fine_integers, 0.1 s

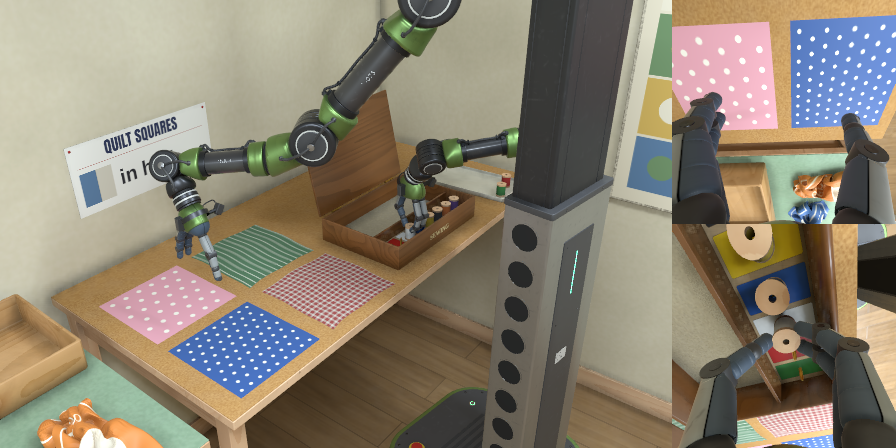R 337 -24 69, -2 3 -100, -100 9 2, 22, tips 0 -20 145, 12 19 147, -12 20 147. L 442 594 167, 0 0 -100, -100 0 0, 126, tips 0 75 145, 12 -74 147, -12 -74 147. Base. Camera -760 1213 965, 66 -58 -48, -67 -74 -4
33730,-2383,6936,-21154,23114,584,2240,0,-1969,14531,1151,1917,14659,-1152,2045,14663,44245,59383,16739,22196,-22194,0,12610,0,7519,14542,1151,-7410,14652,-1151,-7410,14652,0,0,0

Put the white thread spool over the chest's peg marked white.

33662,-2361,6655,-21144,23110,592,740,0,-908,14171,1151,961,14364,-1152,1064,14364,44233,59370,16751,22206,-22204,0,12610,0,7519,14542,1151,-7410,14652,-1151,-7410,14652,0,0,0
